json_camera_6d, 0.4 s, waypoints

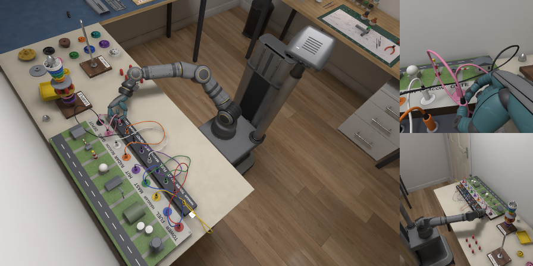R -352 -52 1084, 17 98 14, -95 20 -26, 2, tips 15 28 90, 17 48 92, 6 38 53. Base. Camera 987, 13 -53 -84
{"arm": {"position": [-0.352, -0.052, 1.084], "rotation": [0.278, 0.087, -0.956, -0.946, 0.199, -0.257], "gripper": 0.002, "thumb": [0.015, 0.028, 0.090], "index": [0.017, 0.048, 0.092], "middle": [0.006, 0.038, 0.053]}, "base": [0.000, 0.000, 0.000]}

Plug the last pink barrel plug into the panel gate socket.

{"arm": {"position": [-0.353, -0.048, 1.091], "rotation": [0.278, 0.087, -0.957, -0.946, 0.200, -0.257], "gripper": 0.001, "thumb": [0.017, 0.037, 0.086], "index": [0.017, 0.040, 0.087], "middle": [0.006, 0.036, 0.054]}, "base": [0.000, 0.000, -0.001]}
